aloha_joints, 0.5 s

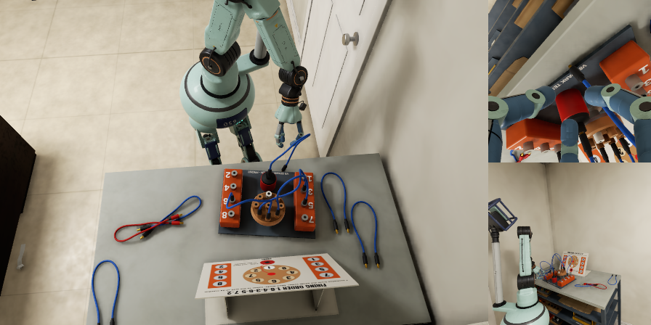R joints -32 4 142 -71 33 103, 341 86 112, 43 -26 -86, 88 -9 47, 33, tips 0 -24 147, 21 13 146, -21 12 146. Torso joints 272. Base. Camera 907 -359 1213, -44 21 -87, 44 90 0
[-0.551, 0.068, 2.471, -1.233, 0.573, 1.790, 0.23, 0.000, -0.024, 0.147, 0.021, 0.013, 0.146, -0.021, 0.012, 0.146, 0.272, 0.000, 0.000, 0.000]

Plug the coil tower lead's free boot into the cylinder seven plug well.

[-0.408, 0.273, 2.415, -1.631, 0.473, 1.968, 0.23, 0.000, -0.024, 0.147, 0.022, 0.013, 0.146, -0.021, 0.012, 0.146, 0.272, 0.000, 0.000, 0.000]
